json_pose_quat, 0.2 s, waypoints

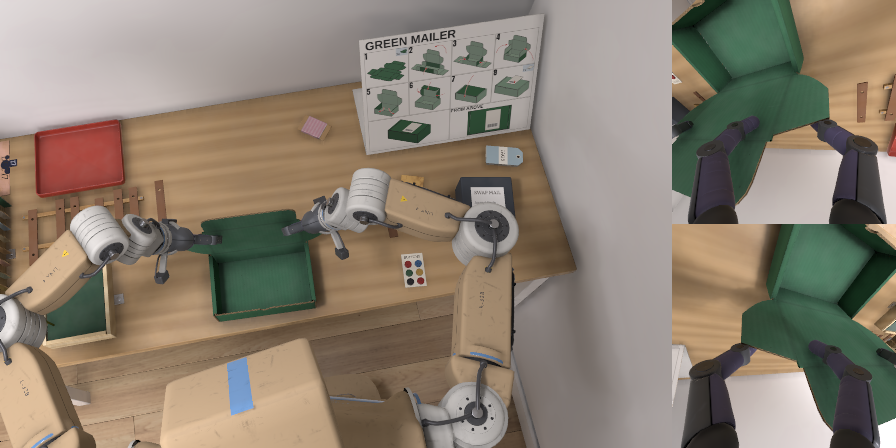R 478 -103 181, 29 32 -90, -29 93 24, 58, tips 0 -38 146, 0 37 146. L 488 119 183, 27 -36 -89, 36 90 -25, 58, tips 0 37 146, 0 -37 147. Base. Camera 9 -77 1438, 34 -7 -94, -18 -98 0
{"right": {"position": [0.478, -0.103, 0.181], "rotation": [0.170, -0.122, 0.967, 0.146], "gripper": 0.058, "thumb": [0.000, -0.038, 0.146], "index": [0.000, 0.037, 0.146]}, "left": {"position": [0.488, 0.119, 0.183], "rotation": [0.167, 0.162, 0.960, -0.158], "gripper": 0.058, "thumb": [0.000, 0.037, 0.146], "index": [0.000, -0.037, 0.147]}, "base": [0.000, 0.000, 0.000]}

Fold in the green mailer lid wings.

{"right": {"position": [0.474, -0.102, 0.183], "rotation": [0.162, -0.042, 0.973, 0.161], "thumb": [0.000, -0.037, 0.146]}, "left": {"position": [0.484, 0.119, 0.185], "rotation": [0.156, 0.082, 0.969, -0.171], "gripper": 0.057}}
